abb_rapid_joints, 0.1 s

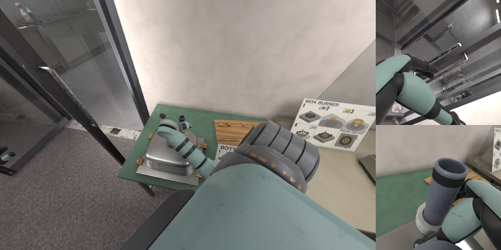R joints 5 4 -2 111 4 -132 162, 390 -363 229, 46 -21 -86, -42 -91 0, 64, tips 12 -1 104, 18 76 105, 3 76 105. L joints 14 27 -4 129 51 -57 123, 481 150 502, 43 -90 10, -88 -39 27, 81, tips 13 10 103, 18 -89 104, 3 -89 105. Torso joints 394. Base. Head -46 49. Camera 54 -55 783, 45 -47 -76, -72 -70 1
T_ROB_R: MoveAbsJ [5.1,3.8,-2.4,111.5,4.3,-131.8,161.7], vmax, fine, tool0;
T_ROB_R: g_MoveTo 64.3;
T_ROB_R: Set_thumb [12.3,-0.8,103.9];
T_ROB_R: Set_index [18.3,76.0,105.4];
T_ROB_R: Set_middle [3.2,76.1,104.9];
T_ROB_L: MoveAbsJ [14.1,26.5,-4.1,128.6,50.8,-56.5,123.5], vmax, fine, tool0;
T_ROB_L: g_MoveTo 80.6;
T_ROB_L: Set_thumb [12.7,10.3,103.3];
T_ROB_L: Set_index [17.8,-89.0,104.3];
T_ROB_L: Set_middle [3.4,-89.5,105.3];
Set_torso [394.4];
Set_base [0.0,0.0,0.0];
Set_head [-46.0,48.8];

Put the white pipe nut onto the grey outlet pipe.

T_ROB_R: MoveAbsJ [-2.1,17.0,-7.8,119.5,12.2,-118.0,149.1], vmax, fine, tool0;
T_ROB_R: g_MoveTo 63.1;
T_ROB_R: Set_thumb [11.9,0.9,104.1];
T_ROB_R: Set_index [18.2,76.5,105.4];
T_ROB_R: Set_middle [3.3,76.4,104.9];
T_ROB_L: MoveAbsJ [14.2,26.5,-4.1,128.5,50.7,-56.6,123.5], vmax, fine, tool0;
Set_base [0.1,0.1,0.0];
Set_head [-45.9,48.8];
